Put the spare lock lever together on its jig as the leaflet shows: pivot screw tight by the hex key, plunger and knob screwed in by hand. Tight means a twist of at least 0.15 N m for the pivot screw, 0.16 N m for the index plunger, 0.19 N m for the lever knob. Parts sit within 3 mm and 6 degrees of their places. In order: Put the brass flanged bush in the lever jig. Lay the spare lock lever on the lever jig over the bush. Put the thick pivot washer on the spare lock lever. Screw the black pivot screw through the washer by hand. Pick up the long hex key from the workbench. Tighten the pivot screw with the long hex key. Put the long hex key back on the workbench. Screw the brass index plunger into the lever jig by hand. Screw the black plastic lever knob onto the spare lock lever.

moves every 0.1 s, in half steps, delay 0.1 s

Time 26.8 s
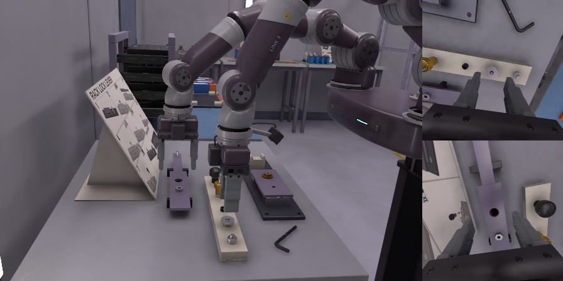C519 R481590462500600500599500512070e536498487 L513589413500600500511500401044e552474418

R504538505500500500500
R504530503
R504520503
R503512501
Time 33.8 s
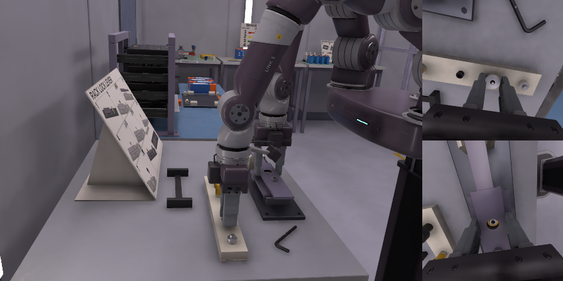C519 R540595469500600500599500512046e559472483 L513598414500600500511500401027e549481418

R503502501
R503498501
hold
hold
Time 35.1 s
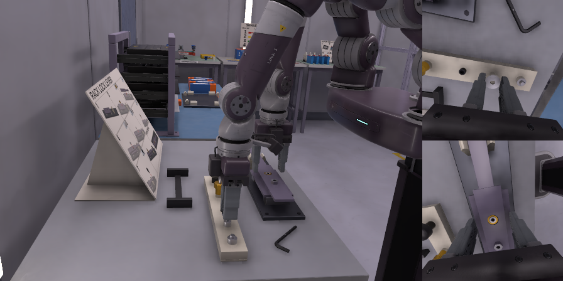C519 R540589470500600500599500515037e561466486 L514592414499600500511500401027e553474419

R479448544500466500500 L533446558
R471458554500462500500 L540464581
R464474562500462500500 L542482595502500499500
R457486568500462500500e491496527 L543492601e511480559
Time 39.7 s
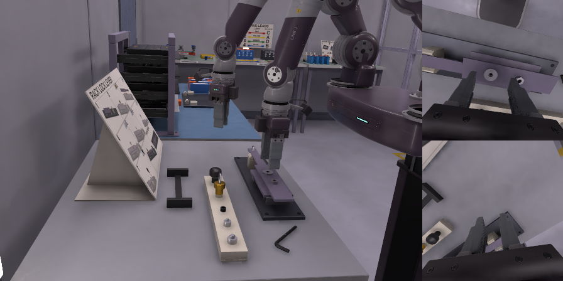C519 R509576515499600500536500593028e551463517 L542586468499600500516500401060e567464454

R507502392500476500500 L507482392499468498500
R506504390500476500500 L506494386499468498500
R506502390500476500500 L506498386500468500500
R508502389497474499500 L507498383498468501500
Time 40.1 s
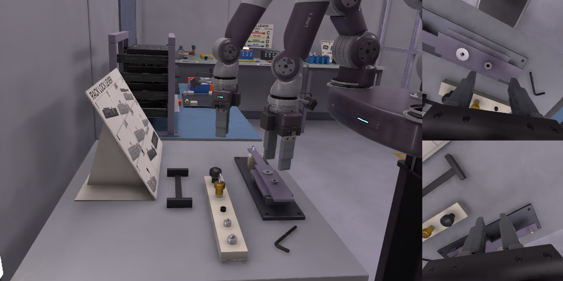C519 R509577493500600501520499598028e551465504 L543580447500600501538501407060e568458440

R508502389497474499500 L509498382497468499500
R506502390498476501500 L507498383497468499500
R507504392498476501500 L505500384497468499500
R507504392497474499500 L505502384497466499500
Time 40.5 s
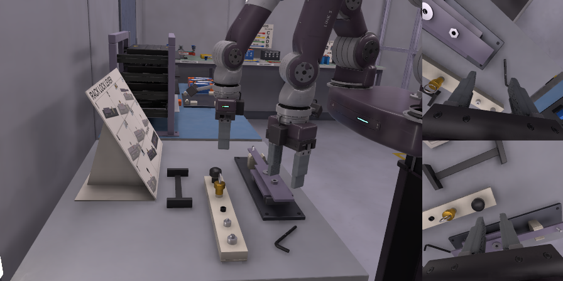C519 R510578470500600501502499600028e552469491 L543580423500600501558501419060e568457424

R506504390497474499500 L507514401497470499500
R506504390498476501500 L507534432496474500500
R506512395498474501500 L507538463496482500500
R503526401497474499500 L503520488498492501500
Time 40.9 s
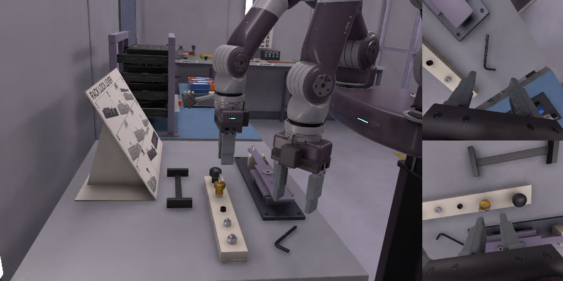C519 R511579443500600501481499598028e553480475 L544585402500600501576500435060e566462409

R498540419497476499500
R497548444496480502500
R498540470496488502500
R501520488
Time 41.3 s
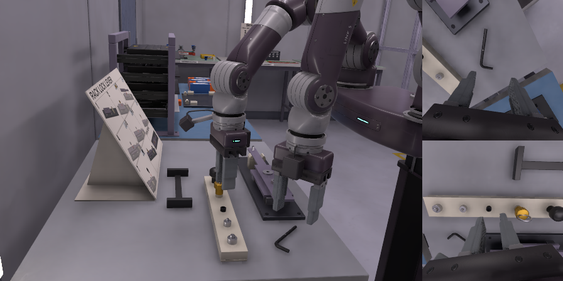C519 R510586429500600501467499594028e552491468 L544587401500600501577500436060e565463408

R501504497498498501500
hold
hold
hold
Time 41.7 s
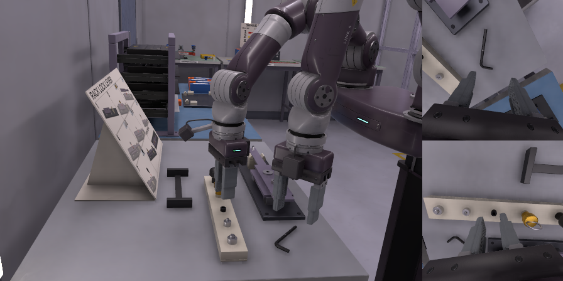C519 R510589427500600500464500593028e552494467 L544587401500600500577500436060e565463408

R500498504
R501498506 L502498504
hold
R502498504
hold
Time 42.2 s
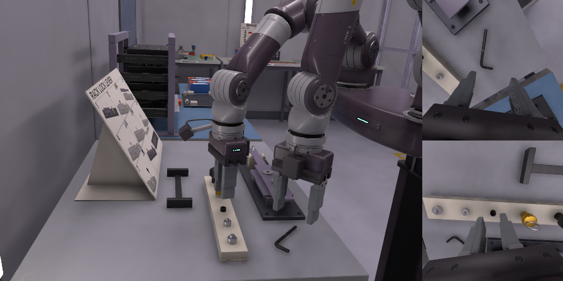C519 R510589427500600500464500593028e552493467 L544587402500600500577500436060e565463409

hold
R502516504
R502534504
R502540504
R502532504
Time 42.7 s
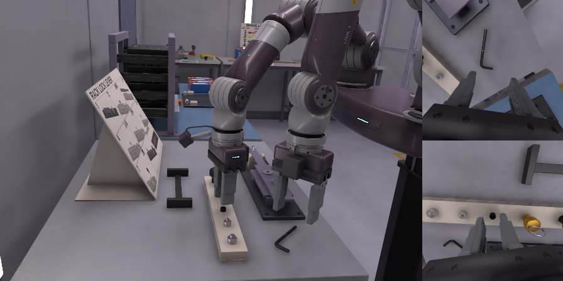C519 R510594428500600500464500593028e551496467 L544587402500600500577500436060e565463408

R502524504
R502516504
R501508502
R501504502
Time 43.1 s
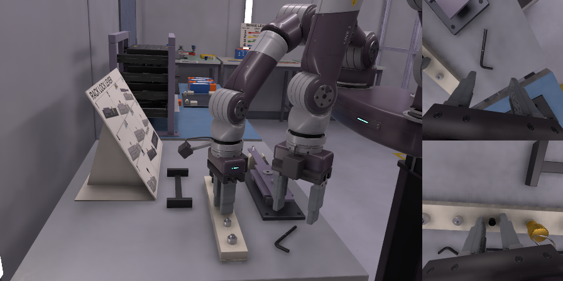C519 R510599428500600500464500593028e550500466 L544587402500600500577500436060e565463409

hold
hold
R501498502500500500472
hold
hold
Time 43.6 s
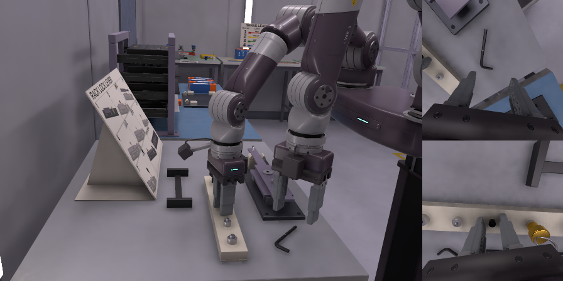C519 R510600428500600500464500593028e550501466 L544587402500600500577500436060e565463408

hold
hold
hold
hold
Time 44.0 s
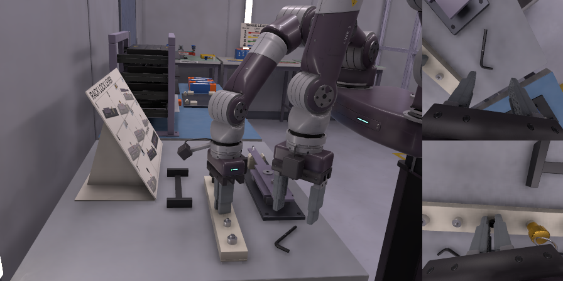C519 R510600428500600500464500593012e550501466 L544587402500600500577500436060e565463409

hold
R504486503
R504476503
R501470502
R501468502
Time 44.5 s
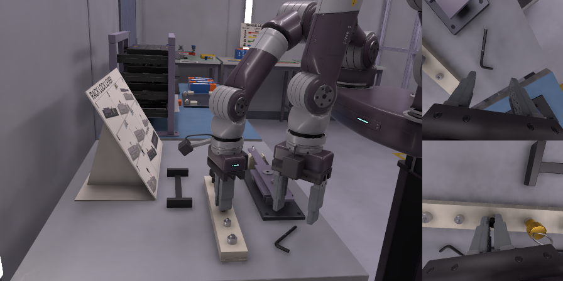C519 R510597428500600500464500593012e551499466 L544587402500600500577500436060e565463408

R504454503
R506434508
R514420520
R526418534
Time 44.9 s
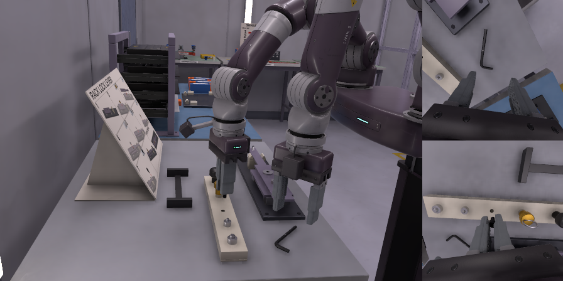C519 R510586429499600500464500593012e552492468 L544587402500600500577500436060e565463408

R543442557
R557470577
R565488586
R565496586
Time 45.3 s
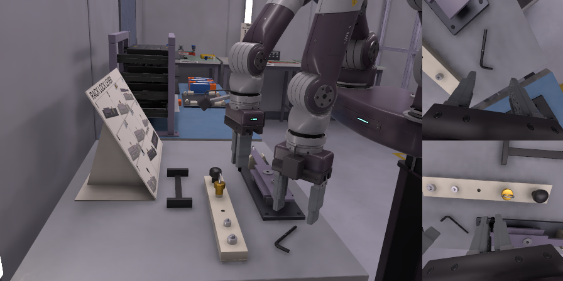C519 R520576441499600499464500593012e558474475 L544587402500600500577500436060e565463408

R565498586
R565498586
R565504588
R561512584
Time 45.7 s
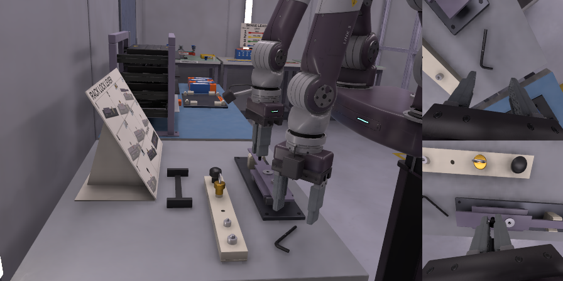C519 R533576458499600499464500593012e564463484 L544587402500600500577500436060e565463408

R548524566
R532532547
R517524525
hold
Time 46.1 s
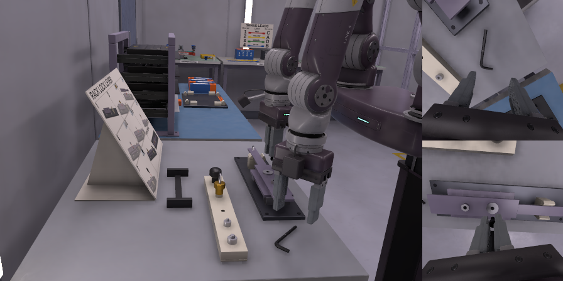C519 R542582470500600500464500593012e566461488 L544586402500600500577500436060e565463408

hold
hold
hold
R497510499
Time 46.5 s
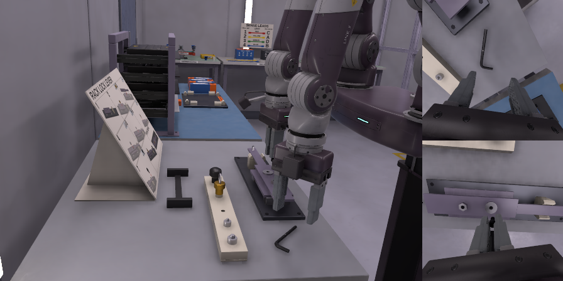C519 R542582470500600500464500593012e566462488 L544587402500600500577500436060e565463408

R491522495
R491526495
R491520495
R495516498
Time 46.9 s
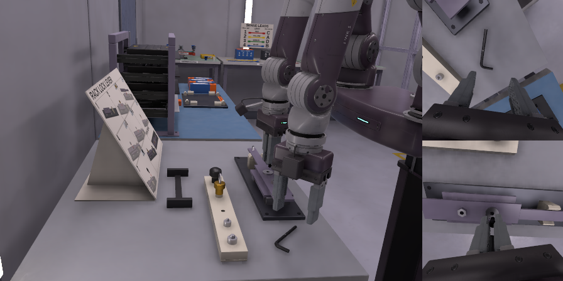C519 R540587469500600500464500593012e563466486 L544587402500600500577500436060e565463408

R500512500
R503508501
R504506503
R502504504
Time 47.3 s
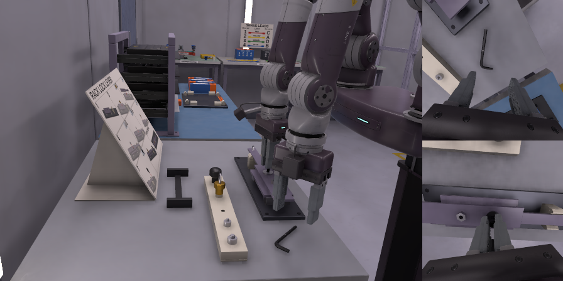C519 R540589469500600500464500593012e562468485 L544587402500600500577500436060e565463408

hold
hold
hold
R502504499
R502512499
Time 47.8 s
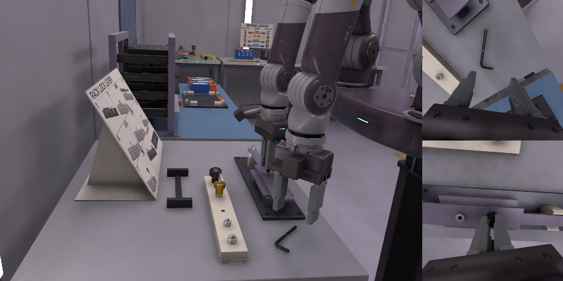C519 R540590469500600500464500593012e561468485 L544587402500600500577500436060e565463408

R502512499
R501508502498508501500
R503504501498546501500
R503504501500588500500
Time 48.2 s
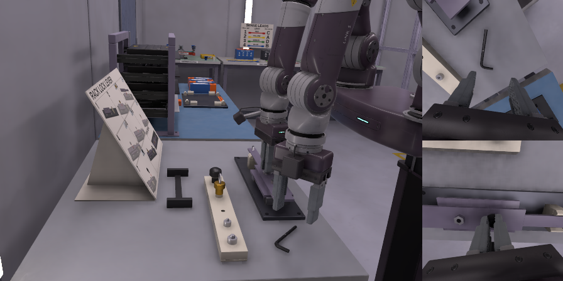C519 R540592469500600500470500595012e561470484 L544586402500600500577500436060e565463408

R503504501502608499500
R503504501502612499500
R503502501501612502500
R503502501501612502500
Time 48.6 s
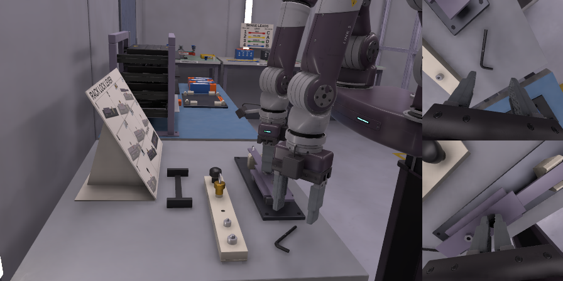C519 R540592469500600500545500589012e560470484 L544587402500600500577500436060e565463408

R503502501500612500500
R503502501500612500500
R502502499500612500500
R502502499500614500500
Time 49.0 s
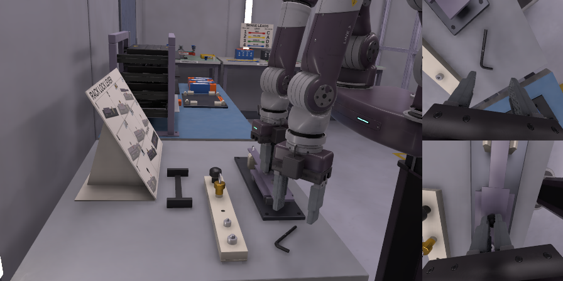C519 R540592469500600500596500528012e561470484 L544586402500600500577500436060e565463408

R502502499500612500500
R502502499500612500500
R502502499500612500500
R502502499500612500500
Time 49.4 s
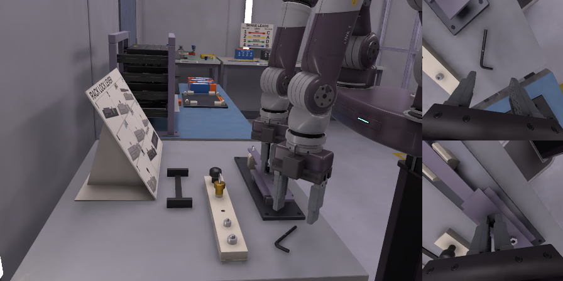C519 R540592469500600500586500449012e561470484 L544587402500600500577500436060e565463408

R502502499501612502500
R502502499501612502500
R502502499498614501500
R502502499498614501500
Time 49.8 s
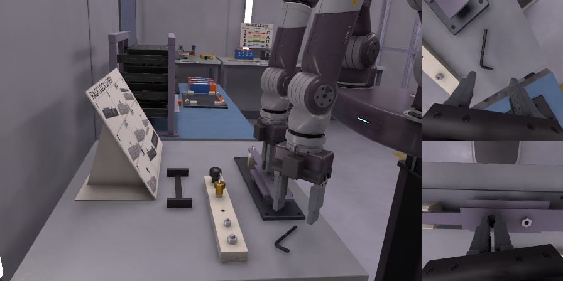C519 R541592469500600501522501402012e561470484 L544587402500600500577500436060e565463408

R500502500501612502500
R500502500501612502500
R500502500500612500500
R500500500498612501500
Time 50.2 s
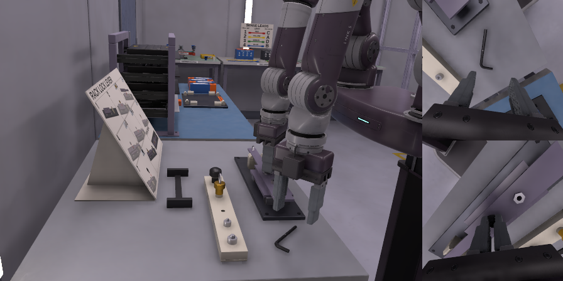C519 R541592469500600500443500418012e561470484 L544587402500600500577500436060e565463408

R500500500499612503500
R500500500501612502500
R500500500501612502500
R500500500500612500500
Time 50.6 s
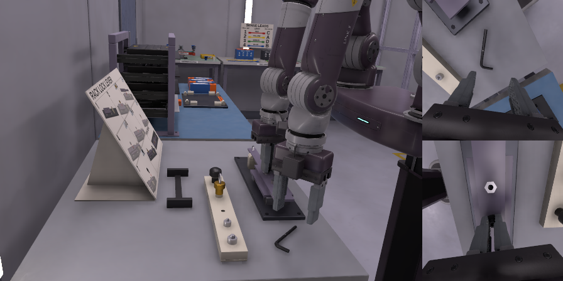C519 R540592468500600500401500485012e561470484 L544587402500600500577500436060e565463408

R501500502500612500500
R501500502501606502500
R501500502501568502500
hold
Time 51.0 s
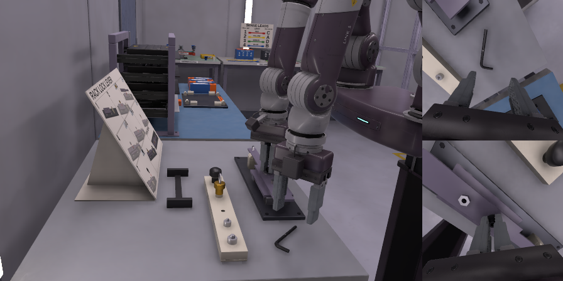C519 R540592468500600500419500558012e560470484 L544587402500600500577500436060e565463408

hold
R503500501500500500500
R503500501500500500514
R503500501500500500512
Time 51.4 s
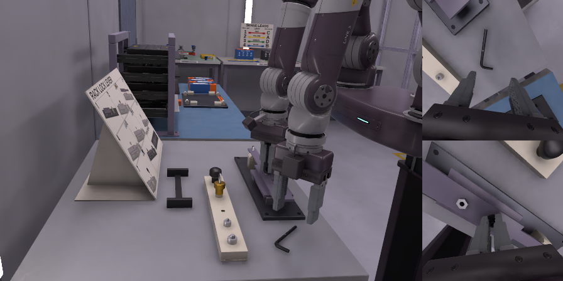C519 R540592468500600500421500561012e560470484 L544587402500600500577500436060e565463408

hold
hold
R501498502500492500500
R501498502500454500500
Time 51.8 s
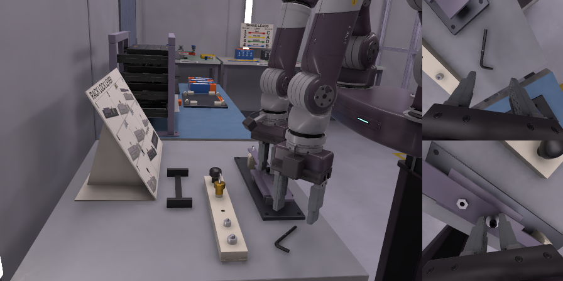C519 R540592468500600500420500560024e560470484 L544587402500600500577500436060e565463408

R501498502500412500500
R501498502498392501500
R501498502497388499500
R504500503499388498500
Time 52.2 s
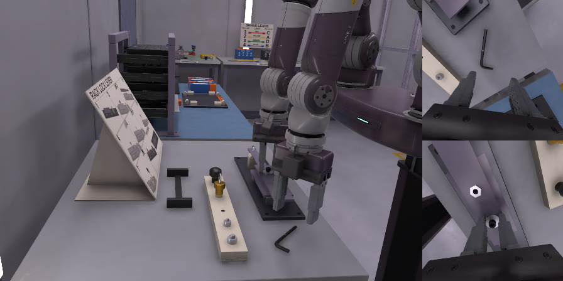C519 R540592468500600500400500503024e561470484 L544587402500600500577500436060e565463408

R503500501500388500500
R501498502500388500500
R501498502500388500500
R501498502499388498500
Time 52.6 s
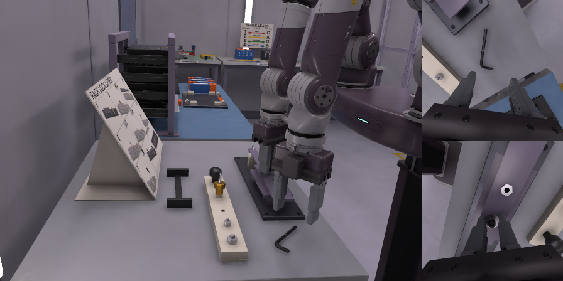C519 R540592468500600500430500428024e561470484 L544587402500600500577500436060e565463408

R503498501499390498500
R501498502499388498500
R502500504498388501500
R502500504498388501500
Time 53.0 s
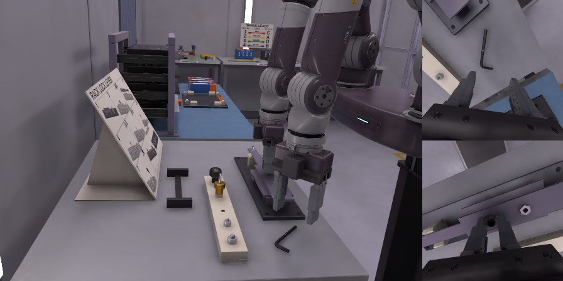C519 R540592468500600500505500400024e560470484 L544587402500600500577500436060e565463408

R503498501500388500500
R503498501500388500500
R503498501500388500500
R501498502500388500500
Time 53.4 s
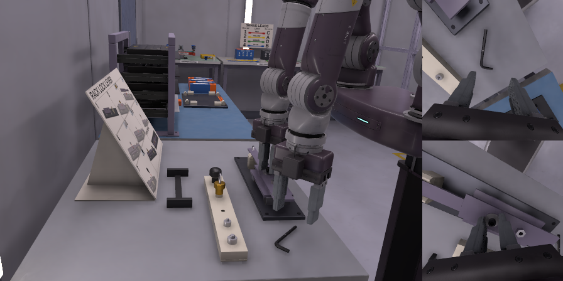C519 R540592468500600500577500436024e561470484 L544587402500600500577500436060e565463408

R501498502500388500500
R502498504499388498500
R502498504499388498500
R501498502500388500500
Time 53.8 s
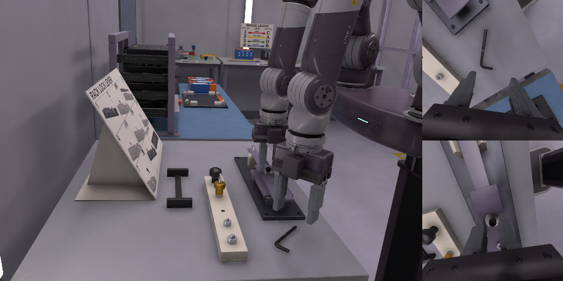C519 R540592469500600500597500523024e560470484 L544587402500600500577500436060e565463408

R503500501498388501500
R503500501498388501500
R501498502500388500500
R501498502500388500500
